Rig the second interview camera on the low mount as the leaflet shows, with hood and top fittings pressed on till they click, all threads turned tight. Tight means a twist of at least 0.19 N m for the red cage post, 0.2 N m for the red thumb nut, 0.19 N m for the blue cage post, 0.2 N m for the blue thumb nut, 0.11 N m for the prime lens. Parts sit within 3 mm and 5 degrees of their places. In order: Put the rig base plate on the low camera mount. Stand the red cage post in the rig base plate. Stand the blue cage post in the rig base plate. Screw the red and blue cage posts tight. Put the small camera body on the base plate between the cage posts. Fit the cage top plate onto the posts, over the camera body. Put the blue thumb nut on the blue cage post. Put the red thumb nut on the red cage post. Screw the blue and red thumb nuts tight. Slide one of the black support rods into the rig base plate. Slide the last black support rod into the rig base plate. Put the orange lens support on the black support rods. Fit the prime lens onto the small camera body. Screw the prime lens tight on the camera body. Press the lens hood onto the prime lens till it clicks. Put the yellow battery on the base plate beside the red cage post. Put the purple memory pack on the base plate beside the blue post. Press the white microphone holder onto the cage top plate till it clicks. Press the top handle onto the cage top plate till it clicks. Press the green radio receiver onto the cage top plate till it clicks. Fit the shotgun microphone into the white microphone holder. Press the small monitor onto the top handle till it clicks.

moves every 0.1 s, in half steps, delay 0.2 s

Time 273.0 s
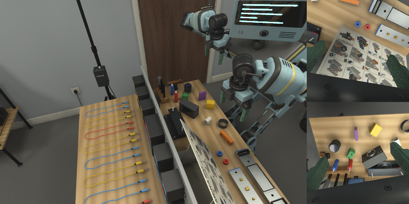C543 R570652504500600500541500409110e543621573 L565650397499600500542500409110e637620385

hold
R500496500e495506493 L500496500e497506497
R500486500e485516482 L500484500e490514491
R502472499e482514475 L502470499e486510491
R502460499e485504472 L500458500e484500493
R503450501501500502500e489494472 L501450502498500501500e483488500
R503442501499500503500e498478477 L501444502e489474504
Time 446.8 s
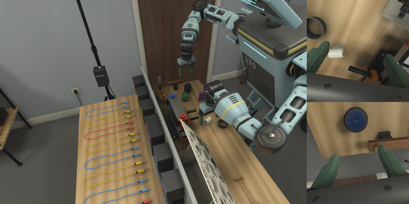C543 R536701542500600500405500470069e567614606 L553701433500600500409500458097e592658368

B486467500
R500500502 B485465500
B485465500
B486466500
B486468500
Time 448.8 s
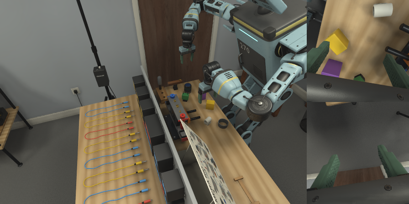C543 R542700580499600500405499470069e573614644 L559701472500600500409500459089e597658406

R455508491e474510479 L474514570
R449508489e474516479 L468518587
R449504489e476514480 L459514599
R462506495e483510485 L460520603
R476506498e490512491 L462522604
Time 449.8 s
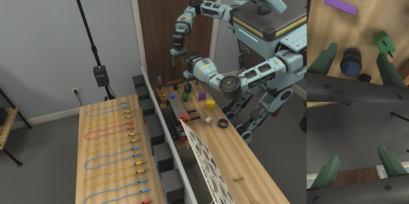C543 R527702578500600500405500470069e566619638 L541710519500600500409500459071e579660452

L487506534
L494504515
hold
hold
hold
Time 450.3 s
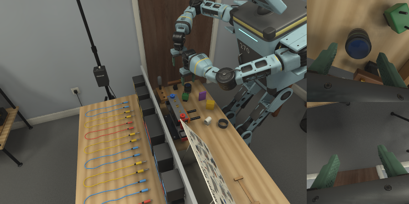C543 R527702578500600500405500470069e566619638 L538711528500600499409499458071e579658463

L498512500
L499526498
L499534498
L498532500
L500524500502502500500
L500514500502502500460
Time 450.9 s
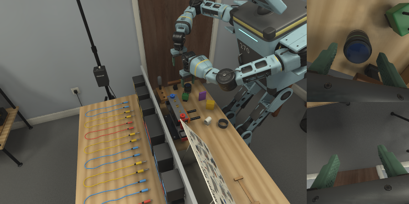C543 R527702578500600500405500470069e566619638 L537716527500600499409499458071e579660463

L500506500500500500460
L500502500500500500460
L500500500500500500460
L500500500500500500490
L500500500500500500490
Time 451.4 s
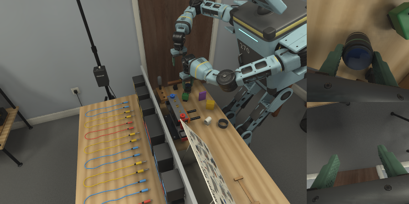C543 R527702578500600500405499470069e566619638 L537720528499600500409500458051e580662463

L500500500500500500490
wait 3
L500492500
L500482500
L500462500
L501448496500500502500e488474489
L503434486498500510500
L507428473495498521500
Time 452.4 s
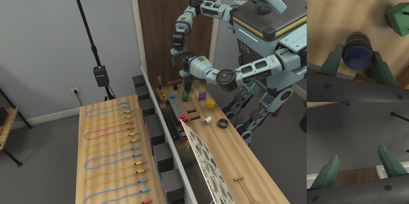C543 R527702578500600500405499470069e566619638 L537713527499600500409499458051e579659462

L512432453492498533500
L513438437489498545500
L516452419487498552500
L517462405486498558500
L518478395487496563500
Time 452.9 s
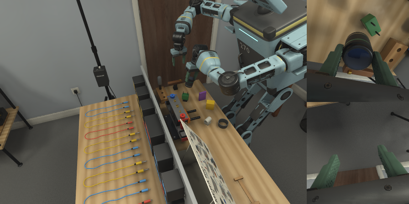C543 R527702578500600500405500470069e566618638 L540696513465593492416465458051e578654443

L516492393486496565500e527492408
L512504392487498563500e532496413
L508510393487498563500e539504419
L502516393486498565500e544510429
L497516394486498565500e546512437
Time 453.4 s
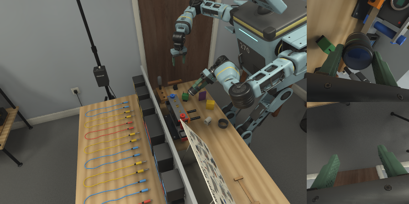C543 R527703578500600500405500470069e566619638 L544694484419556480453420464051e586653419

L488522400489498561500e558530442
L477524408490500555500e571548445
L465522425491500543500e566548459
L455520448493500529500e542534480
L455512472496500516500
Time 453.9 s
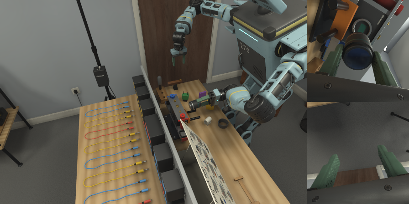C543 R527702578500600500405500470069e566619638 L539700459403506477500404473051e602662404

L465504491
L480500499
hold
hold
hold
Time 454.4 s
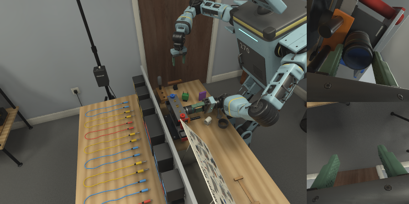C543 R527702578500600500405499470069e566619638 L532702455403500477506403475051e603663404

L498498500
L496498501500500502500
L494496501497500503500
L494498501
L494498499
L494500499
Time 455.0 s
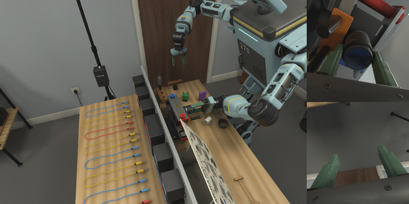C543 R527702578500600500405500470069e566619638 L531702455403498477508403476051e603663404

L495498497
L494498499
L494498499
hold
hold
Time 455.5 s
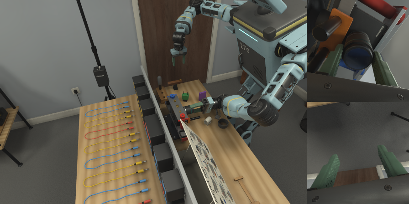C543 R527702578500600500405500470069e566619638 L529702454403499477507403476051e602663404

L498498500457500491507
L498498500414498481500e470472511
L498498500399498477500
L498498500397500476500e462464519
L498498500399500477500
L498498500401500477500e481484512
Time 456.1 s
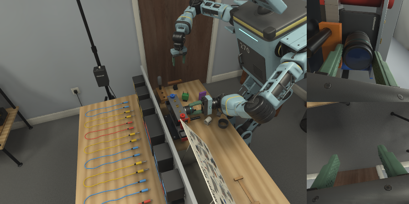C543 R527702578500600500405499470069e566619638 L529702454403499476493406534051e596657407

L498498500402500478500e495498503
L498498500402500478500e500502502
L498498500401500477500e497498503
L498498500401500477500e500500502
L498500500402500478500e500500502
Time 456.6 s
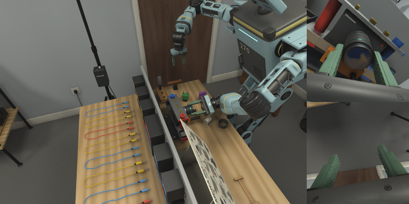C543 R527702578500600500405499470069e566619638 L529702454403499476478465591051e593654408

L498500500402498478500e500502502
L498498500401498477500e502504499
L498498500401498477500e502502500
L498498500402498478500e495496503
L498498500402498478500e497498503
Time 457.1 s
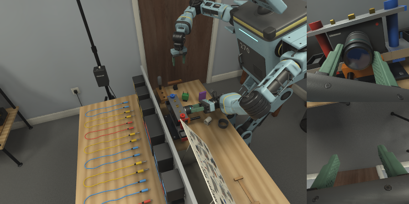C543 R527702578500600500405500470069e566619638 L529702454403499476480555581051e593655408

L498498500402498478500e502504500
L498498500401498477500
L498500500434500486510e495498505
L498500500513500505500e533536481
L500502500580500520500e559560469
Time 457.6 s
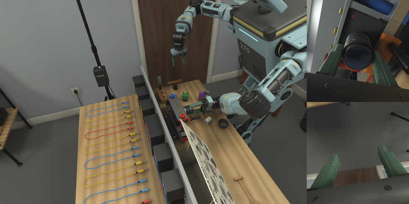C543 R527702578500600500405500470069e566619638 L529702454403499476500600497052e592653409

L503502497605500526500
L502500500608502529500
L501500502608502529500e535532490
L502500500609502527500
L500500500609502527500
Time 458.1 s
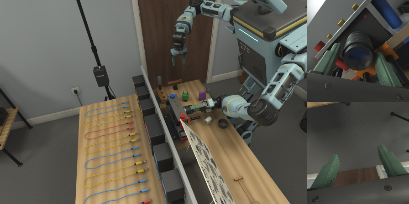C543 R527702578500600500405499470069e566619638 L529702454403498476482573566061e605666404

L500500498609502527500e532528497
L500500500609502527500
L501500502609502527500e529526501
L502500500609500527500
L500500500609502527500e528524503
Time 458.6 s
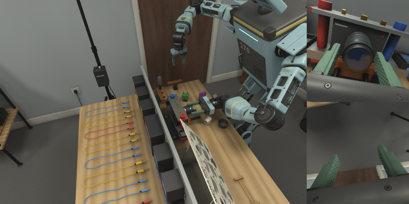C543 R527702578500600500405499470069e566619638 L529702454403498477478477595061e614674403

L500500500609502527500
L500500500609502527500e526522504
L502500500607502524500
L502500500607502526500
L502500500609500527500e526522511
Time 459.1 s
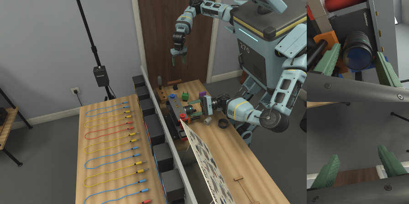C543 R527702578500600500405500470069e566619638 L529702454403498477495404528061e622680404

L500500500593500523500
L500498500550500512500
hold
hold
hold
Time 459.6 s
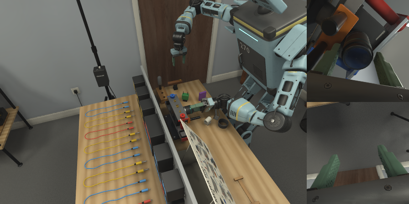C543 R527702578500600500405500470069e566618638 L530702454403498476512410457061e626684407

L498500500455500489487
L498500500411500478500e476480488
L500500500393500474500
L500498500391498473500e469474490
L500498500391498473500
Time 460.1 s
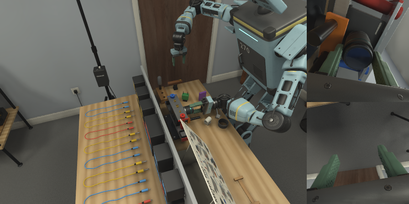C543 R527703578500600500405500470069e566619638 L529702454403499477500400508051e623681405

L498498500391500475496
L500498500391500475500e470474495
L500498500391498475500
L498498501391498475500e467472498
L498498500391500475500
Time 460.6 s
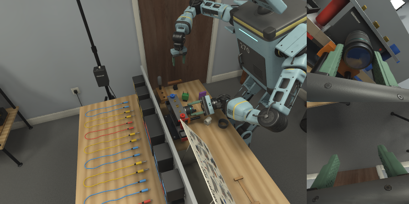C543 R527702578500600500405500470069e566619638 L529702454403499476479457588051e615674403

L498498500391500473500e467470500
L500498500391498473500
L500500500391498475500
L500500500393500476500e465468508
L500498500391498473500
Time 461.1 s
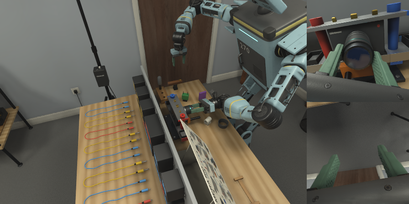C543 R527702578500600500405500470069e566619638 L529702454403499476480557580051e607667403

L500498500391498473500
L500498502391498475500e461466515
L500498502406500479510
L498498501482500498500
L500500500562500517500
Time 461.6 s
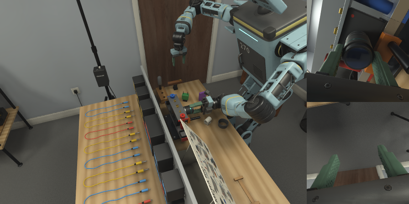C543 R527702578500600500405500470069e566619638 L529702454403499476500600496054e597658406

L502504499601500525500e534534488
L500500498609502527500
L500498500609502527500
L500500500609502527500e535532492
L500500502609502527500
